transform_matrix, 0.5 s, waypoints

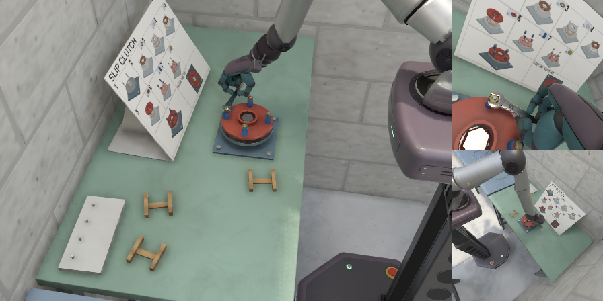R 515 -264 947, 0 8 -100, 97 -25 -2, 1, tips 18 36 106, 18 62 109, 7 43 71, -10 40 63, -21 39 56. Base. Camera 360 815 1875, 12 -68 -73, -99 -17 0
matrix: 0.252 0.968 -0.004 0.515 0.965 -0.251 0.081 -0.264 0.077 -0.024 -0.997 0.947; gripper: 0.001; thumb: 0.018 0.036 0.106; index: 0.018 0.062 0.109; middle: 0.007 0.043 0.071; ring: -0.010 0.040 0.063; little: -0.021 0.039 0.056
base: 0.000 0.000 0.000

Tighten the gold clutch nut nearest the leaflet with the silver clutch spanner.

matrix: 0.248 0.968 0.045 0.515 0.966 -0.251 0.066 -0.266 0.076 0.027 -0.997 0.947; gripper: 0.000; thumb: 0.018 0.036 0.107; index: 0.019 0.056 0.106
